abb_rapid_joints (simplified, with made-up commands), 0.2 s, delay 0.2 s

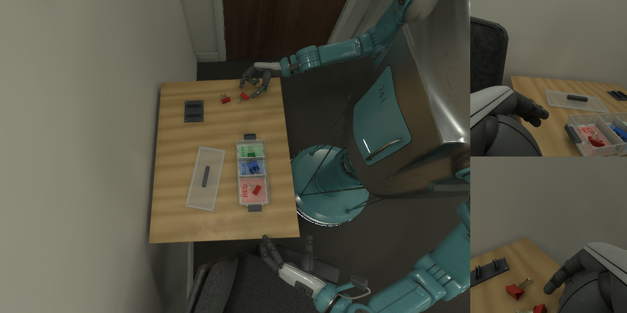R joints -13 24 -8 125 -8 -38 96, 460 -226 30, 59 58 -56, 71 -71 2, 27, tips 15 17 125, 15 76 126, 6 43 74. L joints -9 23 32 118 84 -77 9, 378 289 91, 1 -82 -57, -100 -1 0, 96, tips 15 12 123, 21 -106 124, 4 -106 125. Torso joints 265. Base. Camera 508 278 737, 1 -33 -94, -100 2 -1
T_ROB_R: MoveAbsJ [-12.9,23.7,-8.3,125.0,-7.9,-38.0,96.2], v10, fine, tool0;
T_ROB_R: g_MoveTo 27.5;
T_ROB_R: Set_thumb [15.1,17.2,124.7];
T_ROB_R: Set_index [15.3,76.4,125.9];
T_ROB_R: Set_middle [5.8,43.0,73.6];
T_ROB_L: MoveAbsJ [-8.9,22.7,32.0,118.4,84.2,-76.8,9.3], v10, fine, tool0;
T_ROB_L: g_MoveTo 96.0;
T_ROB_L: Set_thumb [15.1,11.9,123.1];
T_ROB_L: Set_index [21.2,-105.6,124.3];
T_ROB_L: Set_middle [4.1,-106.2,125.3];
Set_torso [264.6];
Set_base [0.0,0.0,0.0];

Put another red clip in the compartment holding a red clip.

T_ROB_R: MoveAbsJ [-11.0,21.4,-9.5,120.5,-9.5,-35.5,95.7], v100, fine, tool0;
T_ROB_R: g_MoveTo 27.2;
T_ROB_R: Set_thumb [15.5,16.9,124.8];
T_ROB_R: Set_index [15.2,76.4,125.8];
T_ROB_R: Set_middle [5.8,43.3,73.3];
Set_base [-0.3,0.2,0.0];
